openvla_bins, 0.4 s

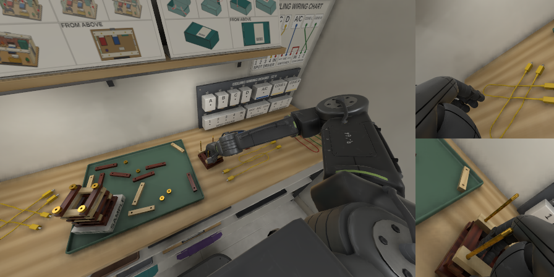R 19 93 645, 0 72 70, -48 -61 63, 21, tips 12 23 104, 20 56 105, 6 56 105, -8 34 51, -18 33 46. L -618 250 262, 0 72 70, 64 54 -55, 81, tips 13 10 103, 18 -89 104, 3 -90 105, -11 -90 102, -24 -88 86. Base. Head -25 44. Camera 566, 0 -72 -69

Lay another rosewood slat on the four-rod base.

128 115 117 128 128 128 66 128 128 128 128 128 128 128 128 128 128 128 129 128 128 130 128 128 128 128 128 128 255 128 128 128 128 128 128 128 128 128 128 128 128 128 128 128 128 128 128 128 128
